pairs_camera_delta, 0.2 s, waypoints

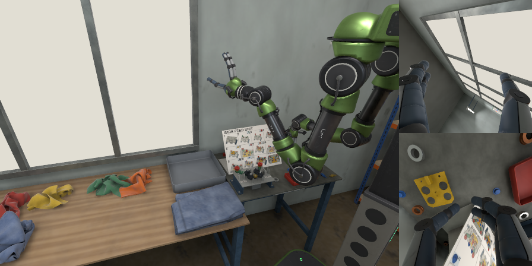R 653 95 1551, 0 90 43, -9 43 -90, 21, tips 0 -19 145, 12 19 147, -12 18 147. L 82 -291 973, -59 -79 20, -45 52 73, 126, tips 0 75 145, 12 -74 147, -12 -74 147. Base. Camera 924, -1 -89 -45

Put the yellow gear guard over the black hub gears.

R: position x=+34 y=-7 z=+76 rotation rx=+1.0 ry=-5.3 rz=-2.8 grip=-1 thumb thumb_x=+0 thumb_y=+1 thumb_z=+0 index index_x=+0 index_y=-1 index_z=+0 middle middle_x=+0 middle_y=+0 middle_z=+0 | L: position x=+0 y=+0 z=+0 rotation rx=+0.1 ry=+0.0 rz=+0.0 index index_x=+0 index_y=+0 index_z=+0 middle middle_x=+0 middle_y=+0 middle_z=+0 | base forward=+0 left=+0 turn_left=+0.0
